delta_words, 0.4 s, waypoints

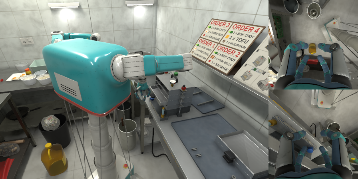R 51 624 928, 5 100 0, -24 1 97, 56, tips 0 -34 123, 35 0 123, 0 35 123, -35 0 123. L -308 472 1215, 0 100 0, 93 0 -37, 40, tips 0 26 123, 26 0 123, 0 -27 123, -27 0 123. Base. Camera 746, -1 52 86, 100 2 0

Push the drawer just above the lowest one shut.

R right 45 down 4 away 10 tipaway 0t500499500i499500500m500500500r500500500 L right 0 open 1t500500500i501500500m500500500r500500500 B500500500
